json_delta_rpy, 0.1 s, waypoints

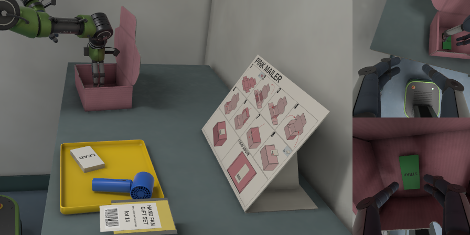R 561 39 47, 0 1 -100, 0 -100 -1, 51, tips 0 -35 145, 12 34 147, -12 34 147. L 425 221 172, 50 0 -87, 0 -100 0, 45, tips 0 32 146, 12 -31 147, -12 -30 147. Base. Camera 312 -1374 584, 35 84 -43, 93 -35 9

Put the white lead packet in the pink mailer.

{"right": {"position": {"x": -6.6, "y": -4.7, "z": 62.3}, "rotation": {"roll": -0.1, "pitch": 0.1, "yaw": 0.0}, "grip": 0.45, "thumb": {"thumb_x": 0.0, "thumb_y": -3.0, "thumb_z": 0.0}, "index": {"index_x": 0.0, "index_y": 4.0, "index_z": 0.0}, "middle": {"middle_x": 0.0, "middle_y": 4.0, "middle_z": 0.0}}, "left": {"position": {"x": -1.1, "y": -1.1, "z": 0.7}, "rotation": {"roll": 0.1, "pitch": 0.3, "yaw": 0.1}, "thumb": {"thumb_x": 0.0, "thumb_y": 0.2, "thumb_z": 0.0}, "index": {"index_x": 0.0, "index_y": -0.2, "index_z": -0.1}, "middle": {"middle_x": 0.0, "middle_y": 0.9, "middle_z": 0.0}}, "base": {"forward": -0.5, "left": 0.0, "turn_left": 0.0}}
